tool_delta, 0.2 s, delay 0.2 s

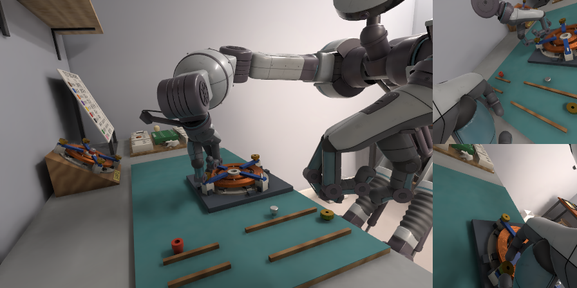R -45 243 601, 0 100 0, 34 0 94, 13, tips 24 35 133, 26 82 135, 9 54 92. L 187 188 316, 0 100 0, 98 0 -20, 17, tips 24 -32 133, 26 -84 135, 9 -54 93. Base. Camera 313, -2 25 97, 100 9 0

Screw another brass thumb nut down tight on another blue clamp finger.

R499500498500500501499t500500500i500496500m500500500 L500500500500500500499t500500500i500500500m500500499 B500500500
